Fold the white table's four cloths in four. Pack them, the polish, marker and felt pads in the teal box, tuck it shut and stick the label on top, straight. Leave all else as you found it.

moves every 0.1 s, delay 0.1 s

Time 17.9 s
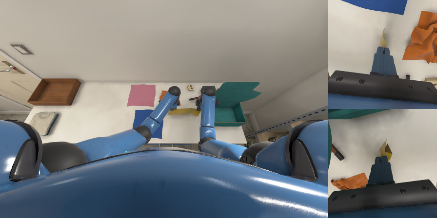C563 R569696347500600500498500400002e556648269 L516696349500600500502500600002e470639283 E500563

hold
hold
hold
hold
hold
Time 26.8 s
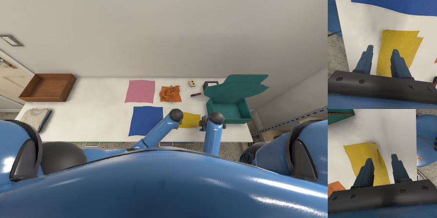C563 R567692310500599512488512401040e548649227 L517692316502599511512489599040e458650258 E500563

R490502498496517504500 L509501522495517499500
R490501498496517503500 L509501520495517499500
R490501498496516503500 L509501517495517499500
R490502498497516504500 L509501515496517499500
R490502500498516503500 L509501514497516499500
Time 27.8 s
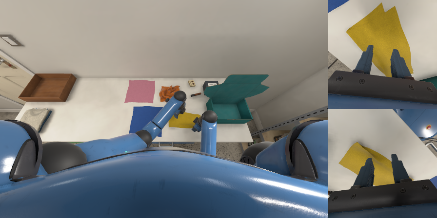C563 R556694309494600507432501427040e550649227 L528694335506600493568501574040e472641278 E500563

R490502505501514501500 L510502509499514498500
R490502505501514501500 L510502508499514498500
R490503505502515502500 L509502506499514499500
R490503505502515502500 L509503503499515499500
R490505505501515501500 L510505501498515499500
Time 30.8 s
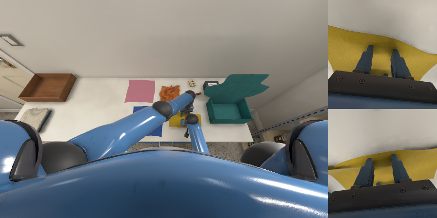C563 R542710320501598519400500503040e556650230 L543710341499598481600500497040e497609303 E500563

hold
hold
hold
R501503500500500500495 L499503499500500500496
hold
hold
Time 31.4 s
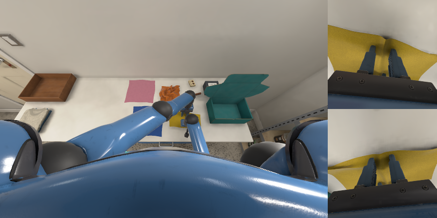C563 R542710320501598519400500503031e556650230 L543710341499598481600500497031e497610303 E500563

R500503500500500500496 L498503499499500500495
hold
hold
R501503500500500500495 L498503499500500501495
hold
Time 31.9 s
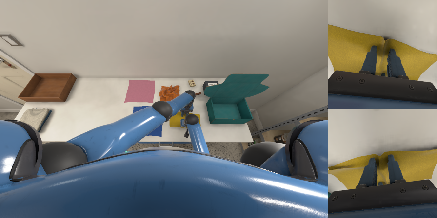C563 R542710320501598519400500504027e556650230 L542710341500598481600500497026e497610303 E500563

hold
R500503499499500500495 L498503499499500500496
hold
hold
R500503500500500500495 L498503498500500501495
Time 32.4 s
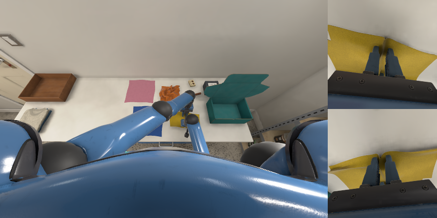C563 R542710320501598519400500504018e555650230 L543710341500598481600500497018e497610303 E500563

hold
hold
R500503499499500500496 L498503499500500500496
Le500500500
hold
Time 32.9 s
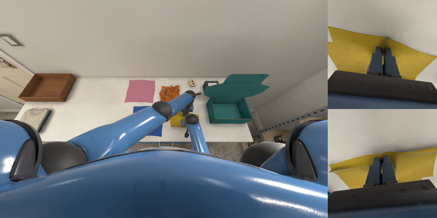C563 R542710320501598519400500504009e556650230 L543710341500598482600500497009e497610302 E500563

hold
hold
R500503500500499500497 L498503499499500501497
hold
R501503499499500500505 L498503498500500500504
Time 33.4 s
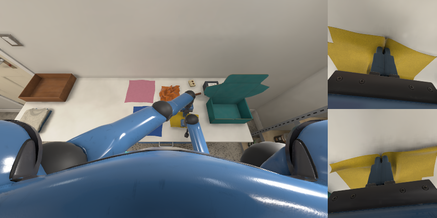C563 R542710320501598519400500503003e556650230 L543710341499598481600500497004e497609303 E500563

hold
R500503500500500500495 L499503499499500500495
L499503499
hold
hold
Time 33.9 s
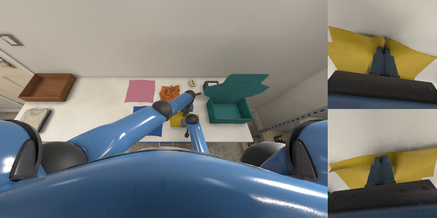C563 R542710320501598520400500503005e556650230 L543710341500598481600500497003e497609303 E500563

hold
hold
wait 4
R500498499 L500499499e493514492
R500494499 L499494499
R500491500 L499491500
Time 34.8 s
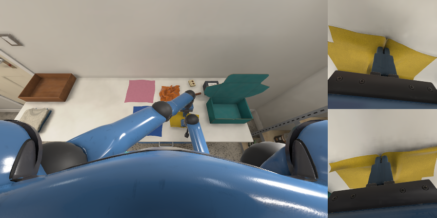C563 R542710319501598519400500503002e556650230 L542710341499598481600500497002e496612301 E500563

R500490500 L499489499
R500489499 L500489499
R500489499 L500490499
R500490500 L500490500
R500491500 L499491500
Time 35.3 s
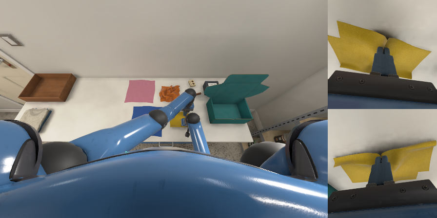C563 R542704319501598519400500503002e556650229 L542704340500598481600500498002e491621296 E500563

L499494500
R500498500
hold
R500500500
hold
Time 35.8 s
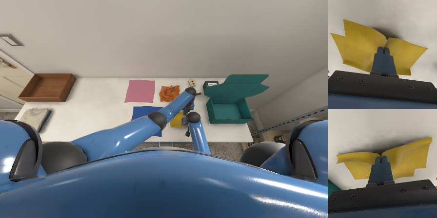C563 R542702319501598519400500503002e555650229 L542702340500598481600500497002e490622295 E500563

hold
R500506500 L500506500
R500511500 L500511500
R500513500 L501513500
R500512500 L501512500
R500511499 L500511500
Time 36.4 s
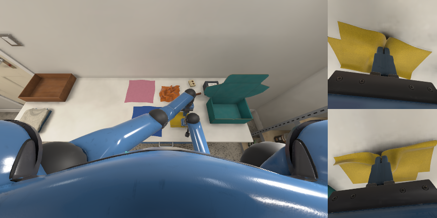C563 R542706319501598519400500503002e556650229 L542706340499598480600500497002e492619297 E500563

R500509499 L500509500
R500507500 L500506500
R500504500500500500510 L500504500501500500510
R500502500500500500506 L500502500501500500506
R500501500500500500510 L500501500500500500510
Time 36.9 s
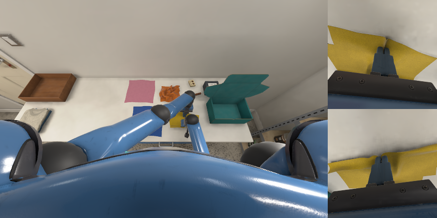C563 R542710319501598519400500503002e555650229 L542710340499598481600500497002e495614300 E500563

hold
R500501500
hold
hold
hold
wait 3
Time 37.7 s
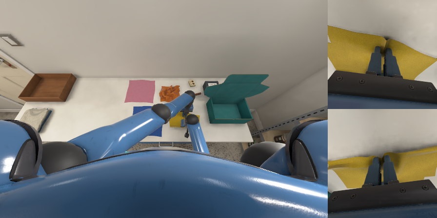C563 R542710319501598519400500503012e556650230 L542710341500598481600500497012e495613301 E500563

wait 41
R500501500500500500506 L499501500500500500506
hold
hold
hold
L500501499
hold
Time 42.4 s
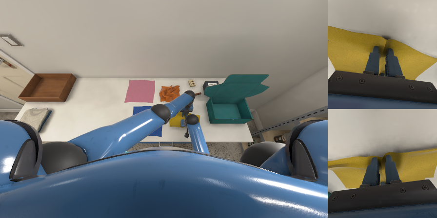C563 R542710319501598519400500503018e556650230 L542710341500598481600500497018e495614301 E500563

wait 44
R500501500500500500506 L499501499500500501505
hold
hold
hold
hold
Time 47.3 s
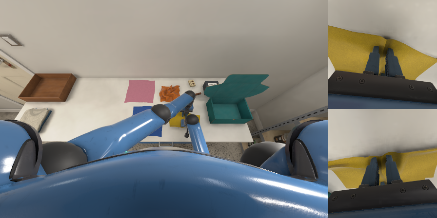C563 R542710319501598519400500503024e555650229 L542710341499598482600500497022e495614300 E500563

hold
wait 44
R500501500499500500505 L500501500499500500506
hold
hold
hold
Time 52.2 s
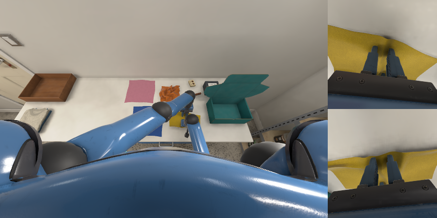C563 R542710319501598519400500503024e555650230 L542710341499598481600500498022e496611302 E500563

hold
hold
R500501500500500500506 L499502499500501500506
hold
R500502500500500500507 L499501499500500500506
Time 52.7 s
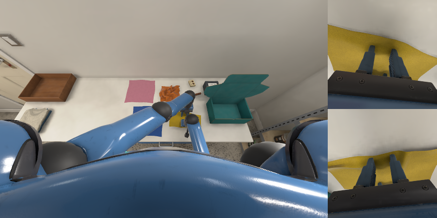C563 R542710319501598519400500503034e555650230 L542710341499598481600500497034e496611302 E500563

hold
R499502500500500500506 L499501499500500500507
hold
hold
R500502500
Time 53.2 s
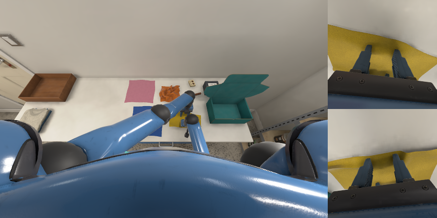C563 R542710319501598519400500503046e555650230 L542710341500598481600500497046e495614300 E500563

R500501500
R500498500501500500500 L500499498499500501500
R500495500502500500500 L500495496498500501500
R499493500503500500500 L499492495497500500500
R499493500503500500500 L499493494497500500500
R499495500502500500500 L499495495498500500500
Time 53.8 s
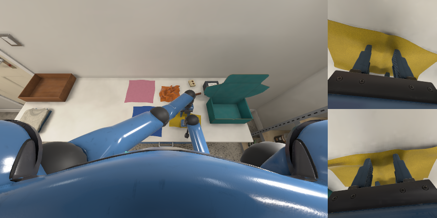C563 R541708319501597522400500503046e556649228 L542708339499598478600500497047e493617298 E500563

R499499500502500500500 L499499495498500500500
R500502500503500500500 L499502495497500500500
R500503499 L499503496
R500502499501500500500 L500502498499500500500
hold
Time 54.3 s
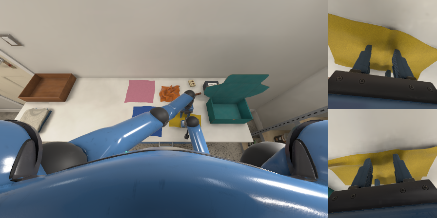C563 R541708319501597525400500503046e556649226 L541708336499597474600500497047e493617298 E500563

L500499500
hold
hold
R500501500 L500501500
R500503500 L500503500
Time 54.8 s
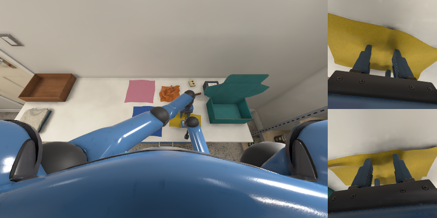C563 R541708319501597526400500503046e557649226 L542708336499597474600500497047e493617299 E500563

R501504500 L501504500
R501504500 L501503500
R501503500 L500502499e506488507
R500503500 L499503498e505489505
Le503495503
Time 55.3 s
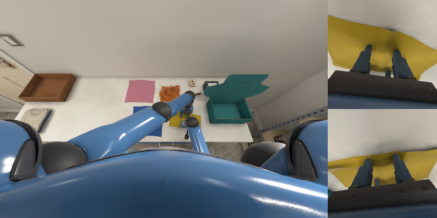C563 R542710319501597526400500503046e557649226 L542710336499597474600500497047e496611302 E500563

hold
hold
hold
R501503500500500500495 L499502499500500500495
hold
Le500503499
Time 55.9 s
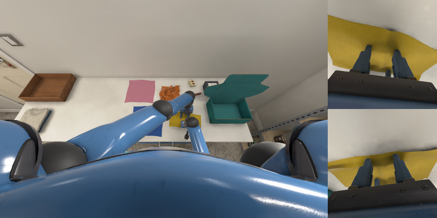C563 R542710319501596526400500503046e557649226 L542710337499597475600500497047e498609303 E500563

hold
hold
hold
R500503500499500500496 L499502499499500501495
hold
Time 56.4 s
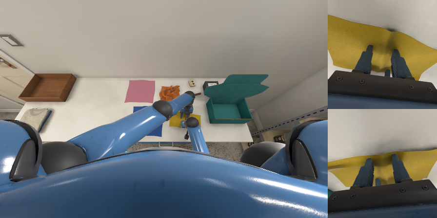C563 R542710319501597526400500503038e557649226 L542710337499597475600500497037e497609303 E500563

hold
L499502499500500500500
R500503500500500500495 L499502499500500500496e499502498
hold
hold
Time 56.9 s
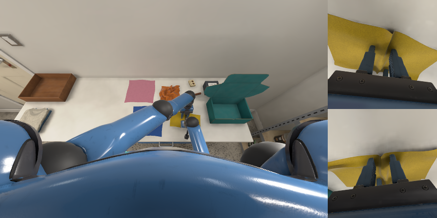C563 R542710319501597526400500503033e557649226 L542710337499597474600500497033e497609303 E500563

hold
R500503500500500500496 L499502499500500500496
hold
hold
hold
R501503499500500500496 L499502499500500501495
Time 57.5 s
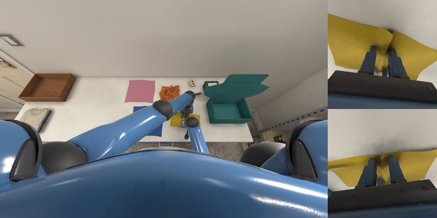C563 R542710319501597526400500503029e557649226 L542710337499597475600500497029e497609303 E500563

hold
hold
hold
R500503500499500500495 L498502499499499500496
hold
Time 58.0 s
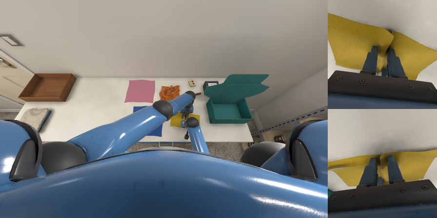C563 R542710319501596526400500503021e557649226 L542710337499597475600500497021e498609303 E500563

hold
hold
R500503500500500500496 L499502499500500500496
hold
hold
hold
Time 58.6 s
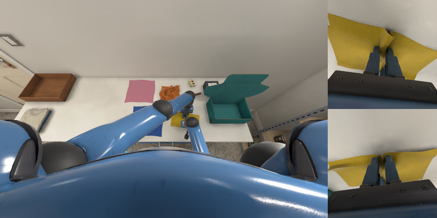C563 R542710319501597526400500503017e557649226 L542710337499597474600500497017e497608303 E500563

R501503499500500500495 L499502499500500501495
hold
hold
hold
R500503500499500500496 L499502499500500500497
L499502499500500500505e499503500
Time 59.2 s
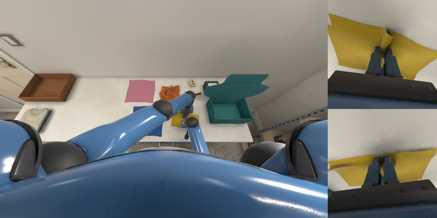C563 R542710319501596526400500503013e557649226 L542710336499597475600500497012e498608303 E500563

hold
hold
hold
R501503499500500500497 L499502500500500500492
hold
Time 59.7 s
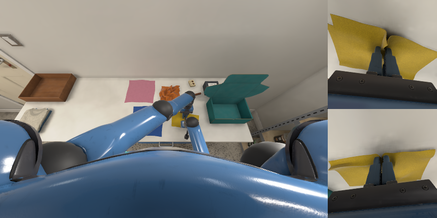C563 R542710319501597526400501503008e557649226 L542710336499597475600500497010e497609303 E500563

R500503500500500500504 L499502499500500500497
hold
L500502499500500500504
Le497507498
L499502500
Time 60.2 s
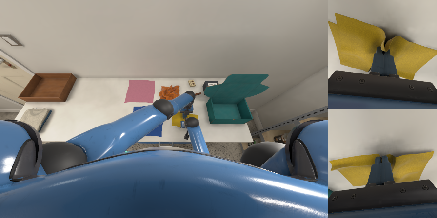C563 R542710319501596526400501503004e557649226 L542710336499597475600500497004e498607304 E500563

hold
R501503500499500500495 L499502499500500500495
hold
hold
hold
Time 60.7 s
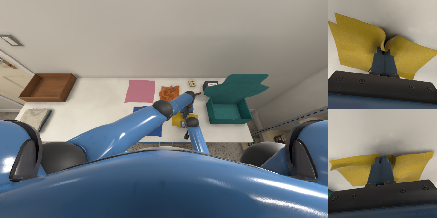C563 R542710319501597526400501503004e557649226 L542710336499597475600500497004e497609303 E500563

hold
hold
hold
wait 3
R500496499 L501497501e490523489
R500489499 L501489501e484536482
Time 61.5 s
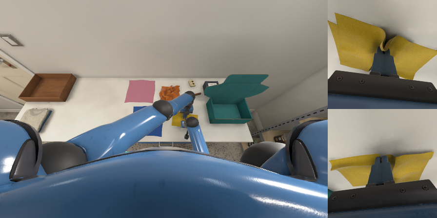C563 R542710319501597525400501503003e557649226 L542710337499597475600500497003e497609303 E500563

R500483500 L500483499e485530484
R500481499 L499480498e490520489
R500481498 L499480498e493513492
R500481499 L501481499e496508495
R501481499 L501482499
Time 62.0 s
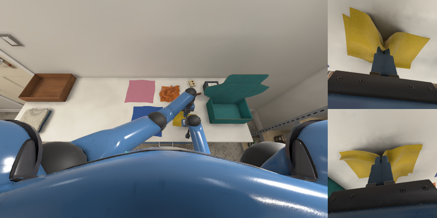C563 R542700319501597526400501503003e557649225 L542700336499597475600500497003e490622295 E500563

R501482499 L501482499
R502482499 L502482499
R503480499 L503481498
R505479498 L505479498
R507480498500499500500 L506479498
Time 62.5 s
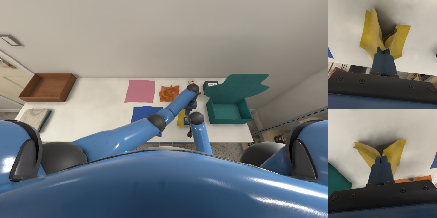C563 R543690318501597525400500503003e556649226 L543690335499597475600500497003e489625293 E500563

R508481498 L508480498499499500500
R510481498 L510481498
R511484498 L511484498
R512489498500499500500 L512489498
R513493497 L513493497500499500500
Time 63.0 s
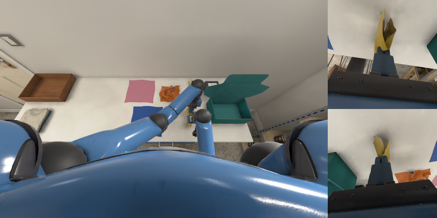C563 R548680317501597526400500502003e554649226 L548680334499597474600500498003e492623293 E500563

R514496497 L514496497
R515498497 L515498497
R517498497 L517498498
R519498497 L519498497
R521498497 L520498497
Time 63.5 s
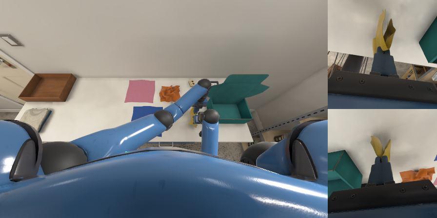C563 R557678315500597526400500501003e552649226 L557678333499597474600500499003e497617294 E500563

R522499497 L522499497
R523499497 L524499497
R518499497 L518499498
hold
L501500500
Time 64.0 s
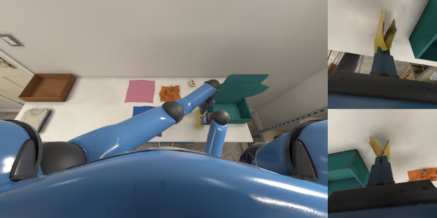C563 R567677314500597526400500501003e547649227 L567678331499597474600500499003e507602297 E500563

hold
R499500500
hold
hold
hold
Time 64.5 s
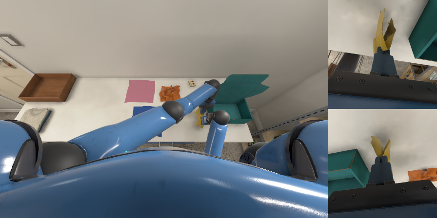C563 R568678314501597526400500501003e548649226 L568678331500597474600500499003e508602297 E500563

hold
hold
hold
hold
hold
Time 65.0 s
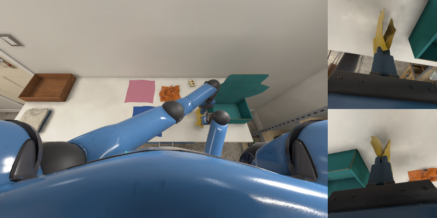C563 R567678314501597526400500501003e548649226 L568678331500597474600500499003e508602297 E500563

hold
hold
hold
hold
hold
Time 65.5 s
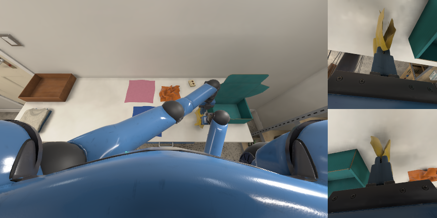C563 R567678314501597526400500501003e548649226 L568678331500597474600500499003e508602297 E500563

hold
R499504500500500499500 L499505500500500499500
R497509500500500497500 L497510500500500497500
R495511500500500496500 L495511500500500496500
R494511500501500496500 L494511500500500496500
R494511499500500496500 L493511500500500496500
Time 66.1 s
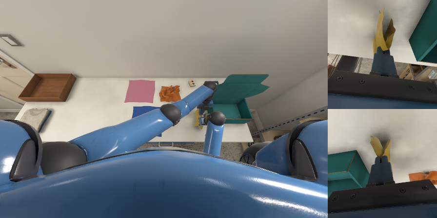C563 R566681314505597526400505502003e548649224 L566682331504596474600496499003e505607296 E500563

R493510499500500496500 L493510500500500496500
R492509500500500496500 L492509500500500496500
R491509500500500496500 L491509500500500496500
R490508500500500496500 L489509500500500495500
R488508500500500496500 L488508500500500495500
